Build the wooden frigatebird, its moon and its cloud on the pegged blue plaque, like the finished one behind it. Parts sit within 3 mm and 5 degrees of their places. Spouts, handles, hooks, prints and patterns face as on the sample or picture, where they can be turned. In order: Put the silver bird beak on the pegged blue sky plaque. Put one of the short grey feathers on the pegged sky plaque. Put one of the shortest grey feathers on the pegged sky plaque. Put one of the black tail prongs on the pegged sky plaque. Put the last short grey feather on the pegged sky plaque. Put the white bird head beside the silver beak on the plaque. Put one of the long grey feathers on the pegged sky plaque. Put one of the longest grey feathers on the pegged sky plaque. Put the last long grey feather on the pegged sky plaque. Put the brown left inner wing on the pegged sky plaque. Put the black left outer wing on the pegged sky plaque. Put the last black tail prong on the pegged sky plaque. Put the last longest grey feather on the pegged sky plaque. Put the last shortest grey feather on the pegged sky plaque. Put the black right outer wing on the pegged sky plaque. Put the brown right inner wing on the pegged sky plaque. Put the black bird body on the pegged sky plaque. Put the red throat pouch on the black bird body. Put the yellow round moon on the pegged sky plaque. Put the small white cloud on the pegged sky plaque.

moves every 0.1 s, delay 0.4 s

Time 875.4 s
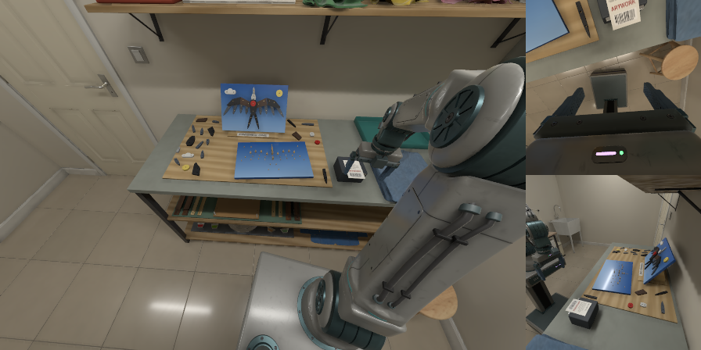C550 R593622350501600501597500475110e557522280 E514551

hold
B500500502
B500500508
B500500518
B500500528
R499500500 B500500537
B500500545
B500500553
B500500560
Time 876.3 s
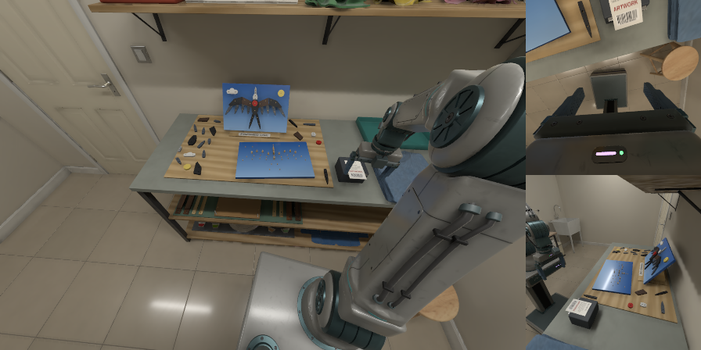C550 R593622350501600501597500475110e557522280 E514551

R499500500 B500500566
B500500572
B500500578
B500500582
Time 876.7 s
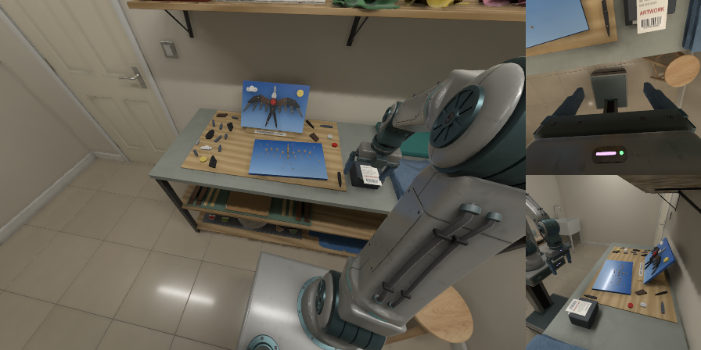C550 R593622350501600501597500475110e557522280 E514551

B500500586
B500500589
R500500501 B500500591
B500500592
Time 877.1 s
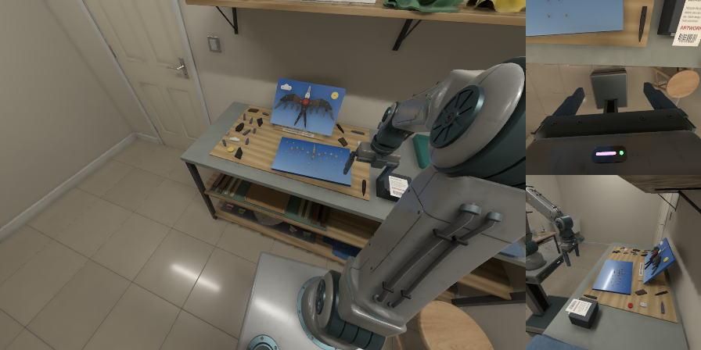C550 R593622350501600501597500475110e557522280 E514551

B500500591
B500500590
B500500588
B500500585
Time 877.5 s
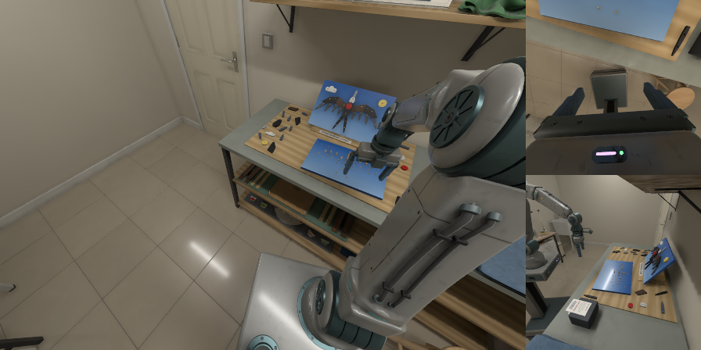C550 R593622350501600500597500475110e557522280 E514551

B500500582
B500500577
B500500571
B500500564
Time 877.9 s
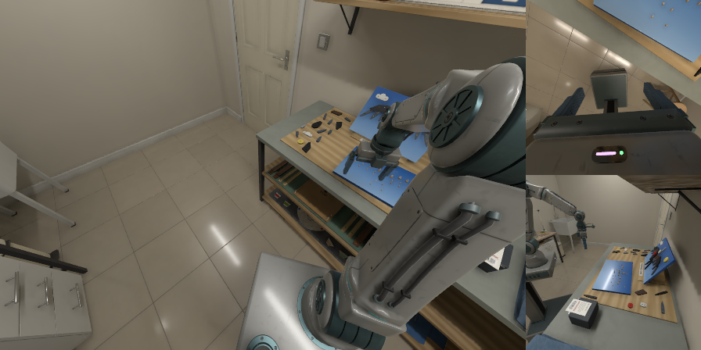C550 R593622350501600500597500475110e557522280 E514551

B500500557
R501499499 B500500549
B500500541
B500500532
